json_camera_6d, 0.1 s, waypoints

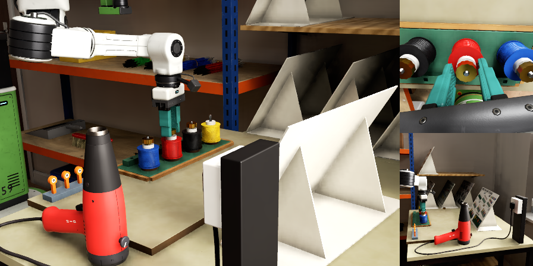R -80 -9 1372, 3 96 28, -44 27 -86, 36. Base. Camera 484, -3 -96 -28
{"arm": {"position": [-0.080, -0.009, 1.372], "rotation": [0.900, 0.100, -0.425, -0.436, 0.268, -0.859], "gripper": 0.036}, "base": [0.000, 0.000, 0.000]}

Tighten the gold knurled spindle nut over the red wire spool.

{"arm": {"position": [-0.080, -0.009, 1.372], "rotation": [0.964, -0.106, 0.244, 0.264, 0.268, -0.927], "gripper": 0.036}, "base": [0.000, 0.000, 0.000]}
